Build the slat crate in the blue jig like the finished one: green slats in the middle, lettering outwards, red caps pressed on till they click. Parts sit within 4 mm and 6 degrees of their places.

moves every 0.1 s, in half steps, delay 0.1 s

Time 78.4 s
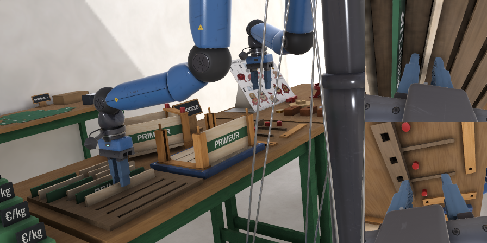C511 R576555659500600500574500433046e594509583 L450592524500600500573500432021e517511487

hold
hold
L500498500500500500479
hold
hold
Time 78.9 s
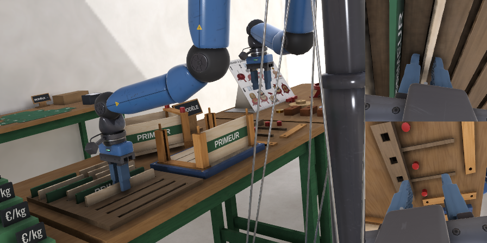C511 R576555659500600500574500433046e594509583 L450593524500600500573500432021e517511487

hold
hold
hold
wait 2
L501480501
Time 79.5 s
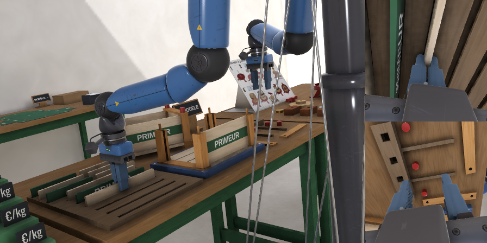C511 R576555659500600500574500433046e594509583 L450593524500600500573500432007e517511487

L503458503
L508440512
L515424522
L521412527
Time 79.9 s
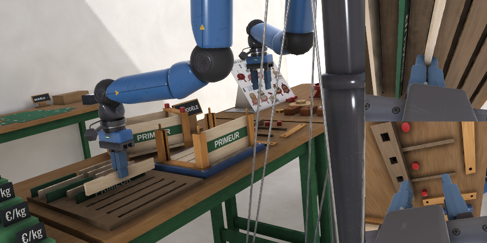C511 R576555659500600500574500433046e594509583 L451580527500600500573500432007e520511486

L523406533
L527408543
L533416552
L544436566
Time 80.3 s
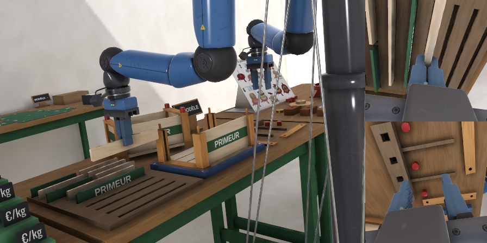C511 R576555659500600500574500433046e594509583 L458560536499600500573500432007e520511487

L552458578
L556480585
L559494591
L559500591
